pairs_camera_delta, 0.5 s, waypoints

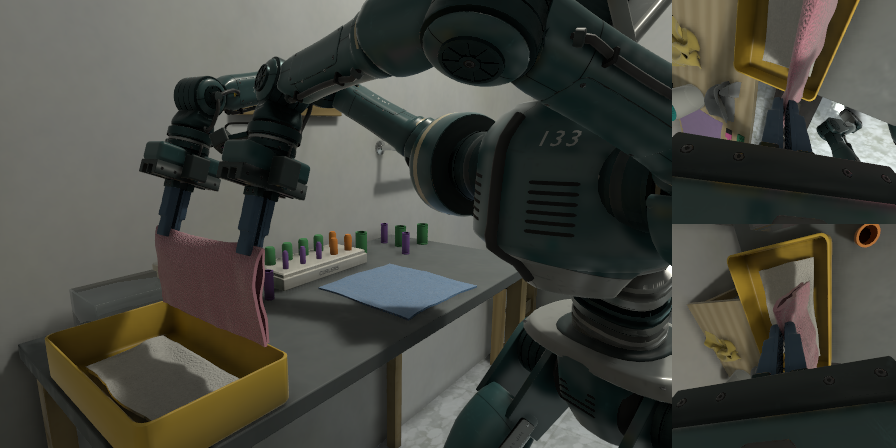R -254 7 687, -21 98 -7, 61 19 77, 4. L -108 28 566, -20 98 -8, 62 19 76, 4. Base. Camera 345, -2 -98 -20

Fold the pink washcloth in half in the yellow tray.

R: position x=-46 y=+9 z=-16 rotation rx=-7.0 ry=+1.2 rz=+7.1 grip=-4 | L: position x=-51 y=+11 z=-22 rotation rx=-7.1 ry=+1.2 rz=+6.8 grip=-4 | base forward=+0 left=+0 turn_left=+0.0
